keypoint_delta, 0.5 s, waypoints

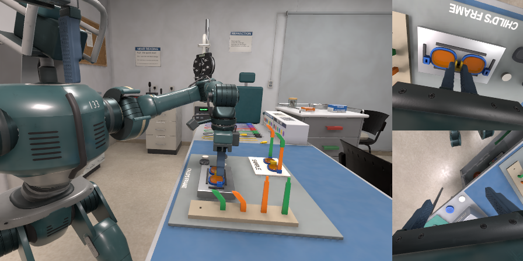R -188 -4 228, 0 100 0, 57 0 82, 110. L 75 248 576, -1 100 1, 9 -1 100, 13. Base. Camera 300, 1 23 97, 100 -3 0

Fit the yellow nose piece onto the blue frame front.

R500500500 L500502500499500487501500513 B500500500
